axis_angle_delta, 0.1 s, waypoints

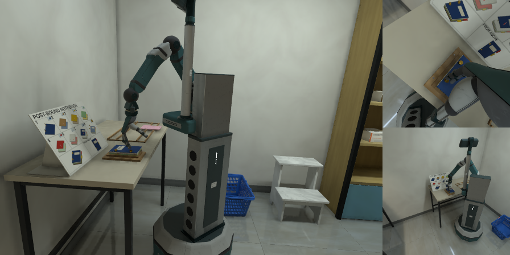R 26 420 101, -41 -44 -80, 54 59 -60, 94, tips 16 -8 124, 21 101 126, 4 101 125. Base. Camera -1003 956 477, 73 -64 -25, -65 -76 6

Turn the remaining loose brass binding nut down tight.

position: 2.5 -0.9 0.0; rotation: 0.00 0.00 1.00 41.1; gripper: 9.5; thumb: 0.0 0.0 0.0; index: 0.0 0.0 0.0; middle: 0.0 0.0 0.0
base: 0.0 0.0 -0.1
